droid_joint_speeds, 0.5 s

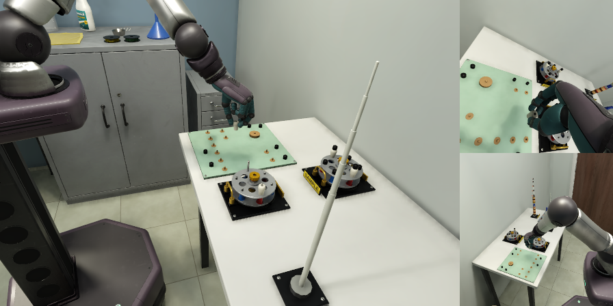R joints -23 47 -56 117 107 23 -75, 505 -185 125, 0 0 -100, 82 -57 0, 9, tips 15 34 125, 24 57 126, 6 59 125, -10 41 60, -21 40 55. Torso joints 663. Base. Camera 151 -760 486, 42 71 -57, 87 -48 4

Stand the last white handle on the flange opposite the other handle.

[0.50, 0.19, 0.01, -0.18, 0.07, 0.33, -0.29, 1.00, 0.000, 0.000, 0.000, 0.000, 0.000, 0.000, 0.000, 0.000, 0.000, 0.000, 0.000, 0.000, 0.000, 0.000, 0.000, 0.000, 0.000, 0.000, 0.000]
